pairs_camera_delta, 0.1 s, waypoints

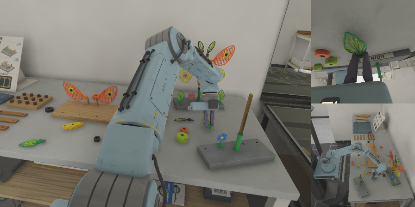R 221 80 810, 1 100 -3, 100 -1 9, 12. Base. Camera 464, 4 -89 -45

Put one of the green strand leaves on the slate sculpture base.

position x=+0 y=-3 z=-1 rotation rx=+0.0 ry=-0.1 rz=+0.0 grip=-1
